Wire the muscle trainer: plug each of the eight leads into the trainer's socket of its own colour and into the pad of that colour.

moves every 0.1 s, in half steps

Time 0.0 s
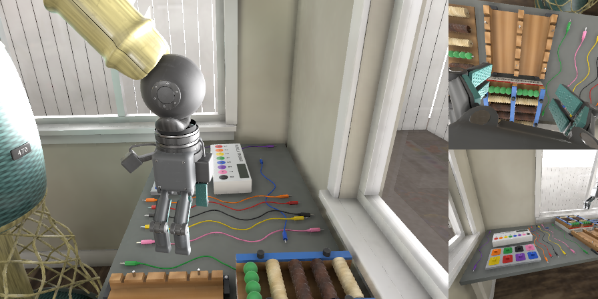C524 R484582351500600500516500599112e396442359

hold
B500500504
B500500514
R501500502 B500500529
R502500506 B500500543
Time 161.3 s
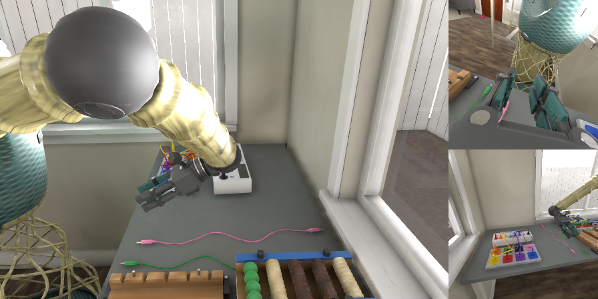C524 R449613417410541490489500599036e469514334

R504598468498512517500e517568493
R501586481500504506500e520554511
R500560492e516534514
R499536496
R498518501
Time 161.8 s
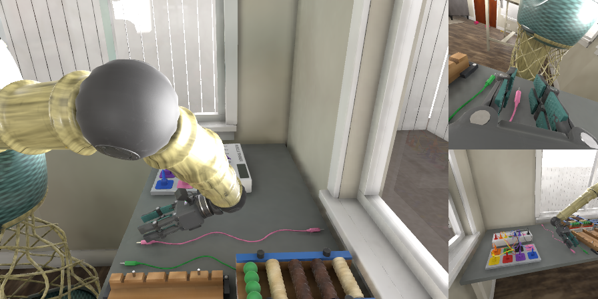C524 R450631413407536493492500600036e473527335

hold
hold
hold
hold
R502512499499498498489
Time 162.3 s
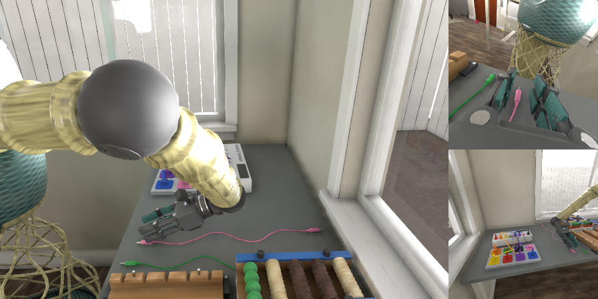C524 R450631413407537493492500600036e473527335

R504524501499498498485
R502526501
R500520500
R498512501
R498508501
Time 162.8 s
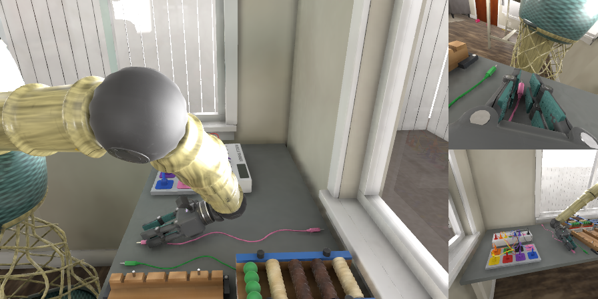C524 R450637413407537492491500600021e475530338

hold
hold
R500500500500500500479
hold
hold
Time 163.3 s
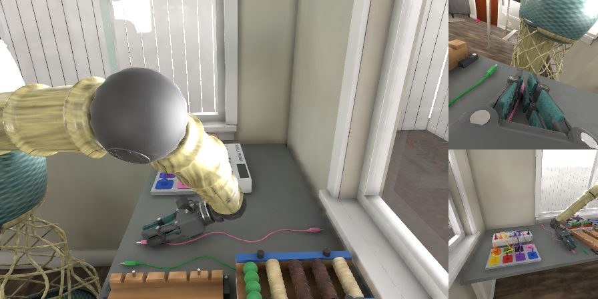C524 R451637413407537492491500600011e475530338

R499500502
hold
hold
hold
R498482501e492492488
R500458500e486480479
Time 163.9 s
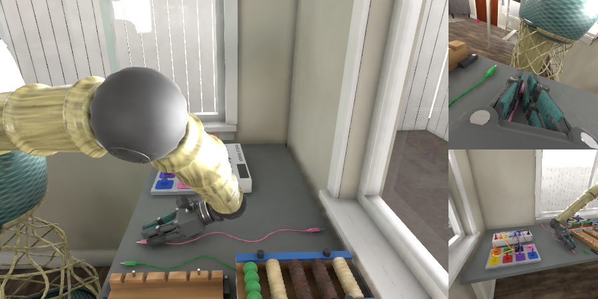C524 R450636413407537492491500600011e475529337

R501422502e478460473
R502392506e474448472
R506378515499498498500e470436473
R513376524501500496500e470434481
R520378536501500489500e473432493
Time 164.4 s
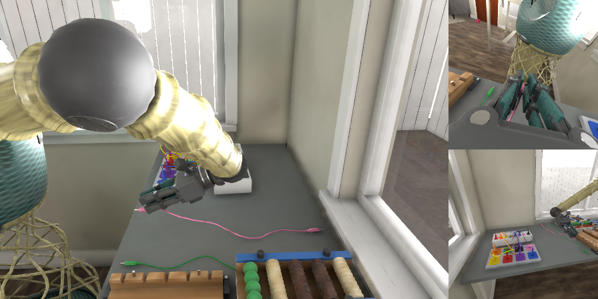C524 R452608416409540492491500600011e467515330

R525382547502500483500e476430504
R531392560501500475500e478426518
R538406572503500466500e482426532
R543430583503500458500e485426545
R548456591503500451500e488428555
